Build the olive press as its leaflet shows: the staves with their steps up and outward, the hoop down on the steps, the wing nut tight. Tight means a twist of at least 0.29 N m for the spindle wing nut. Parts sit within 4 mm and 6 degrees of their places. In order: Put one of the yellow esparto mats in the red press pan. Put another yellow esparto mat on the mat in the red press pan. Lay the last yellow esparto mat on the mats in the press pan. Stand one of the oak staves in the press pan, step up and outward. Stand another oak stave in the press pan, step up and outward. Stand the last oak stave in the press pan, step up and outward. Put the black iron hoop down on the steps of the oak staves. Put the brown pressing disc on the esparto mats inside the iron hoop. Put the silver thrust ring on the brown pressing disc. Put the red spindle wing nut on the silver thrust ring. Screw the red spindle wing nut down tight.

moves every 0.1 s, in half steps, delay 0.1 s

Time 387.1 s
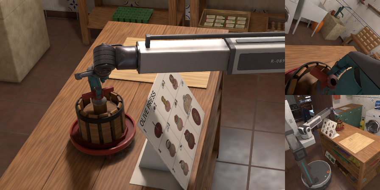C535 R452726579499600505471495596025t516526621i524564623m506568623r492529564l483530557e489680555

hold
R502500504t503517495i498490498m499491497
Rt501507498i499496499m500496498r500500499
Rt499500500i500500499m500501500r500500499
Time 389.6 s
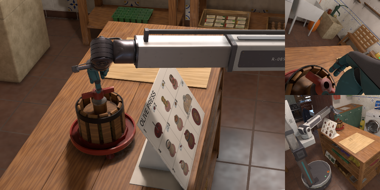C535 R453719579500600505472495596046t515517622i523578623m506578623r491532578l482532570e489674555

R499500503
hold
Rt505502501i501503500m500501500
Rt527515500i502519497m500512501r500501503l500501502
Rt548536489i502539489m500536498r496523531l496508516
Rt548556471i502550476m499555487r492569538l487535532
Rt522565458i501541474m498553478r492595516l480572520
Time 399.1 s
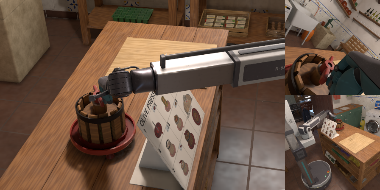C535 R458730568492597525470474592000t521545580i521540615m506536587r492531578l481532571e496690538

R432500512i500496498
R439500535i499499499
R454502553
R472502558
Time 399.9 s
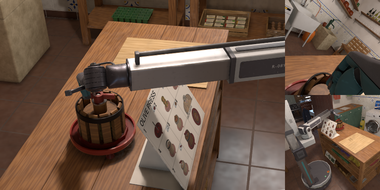C535 R442730580492597524470474592000t522545580i519540615m506536587r492531578l481532571e483690548

hold
hold
R500500500
R498500496
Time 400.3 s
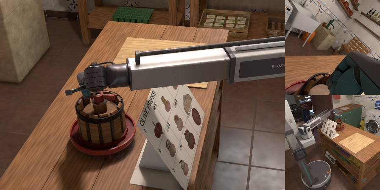C535 R442730580492597525470474592000t522545580i520540615m506536587r492531578l481532571e483690548

R499500494i499501501
R500500500i498506503
R500500509i499507503
R500500513
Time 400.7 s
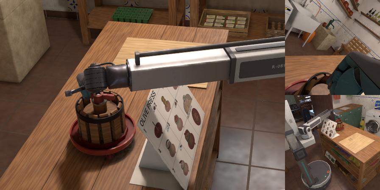C535 R442730579492597525470474592000t522545580i519544617m506536587r492531578l481532571e483691548

R501500515i499504502
R503498514i499505502
R503498514
R505500513
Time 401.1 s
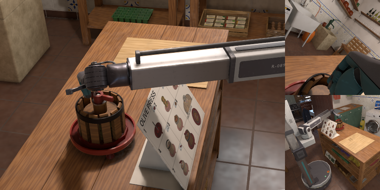C535 R443730582492597525470474592000t522545580i518548619m506536587r492531578l481532571e483690550

R505500513
R505500513
R504500511
R506500511
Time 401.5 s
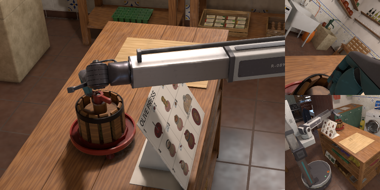C535 R444730584492597525470474592000t522545580i518549619m506536587r492531578l481532571e484690552

R507500512
R507500512
R508500511
R508500511
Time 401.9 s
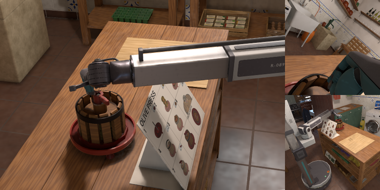C535 R445730586492597525470474592000t522545580i518549619m506536587r492531578l481532571e486691554

R508498511i500502500
R510498510
R510500510i499504501
R509500509i499506502
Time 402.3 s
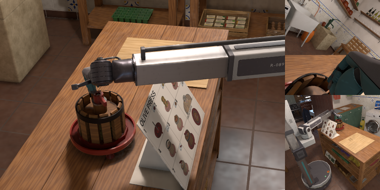C535 R447730588492597525470474592000t522545580i518550619m506536587r492531578l481532571e488690555

R511500508i500499500
R511498508i500498499
R512498509i500497499
R513500507i499500500
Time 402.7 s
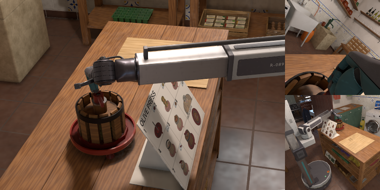C535 R448730589492597525470474592000t522545580i518549618m506536587r492531578l481532571e490690556

R515498506i500497499
R499498503i500499499
Ri500497499
Ri500497499
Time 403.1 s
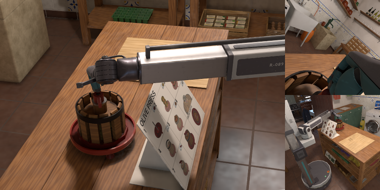C535 R449730590492597525470474592000t522545580i518547618m506536587r492531578l481532571e490690557

R502500499i500500501
Ri499503502
hold
hold
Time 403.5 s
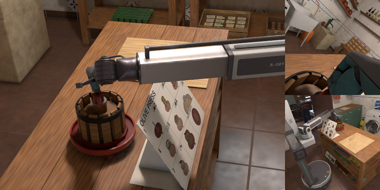C535 R449730589492597525470474592000t522545580i518549619m506536587r492531578l481532571e490690556

R502500504i500501500
R506500503i500501500
R509500504
R509500504i500501500
